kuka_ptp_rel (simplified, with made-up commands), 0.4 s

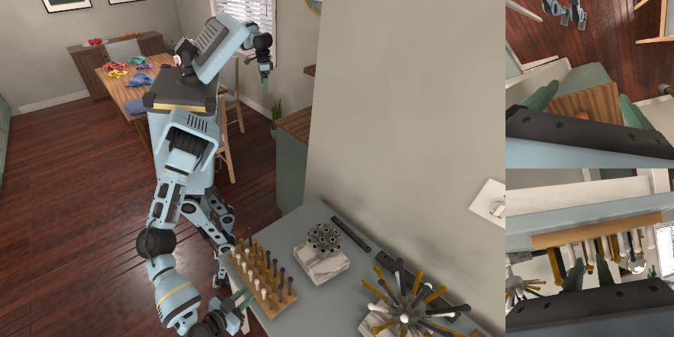R joints -23 40 48 60 123 -96 -110, 173 -603 870, 68 67 -30, -70 71 1, 23. L joints -11 128 40 120 126 -83 48, 340 291 1216, 0 0 -100, 0 100 0, 110. Torso joints 507. Base. Camera 215 -1002 1742, 2 77 -64, 100 -7 -6

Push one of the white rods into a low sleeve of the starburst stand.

R: PTP_REL {A1 2.16, A2 -1.39, A3 -2.74, A4 3.80, A5 -1.98, A6 2.97, A7 1.49}
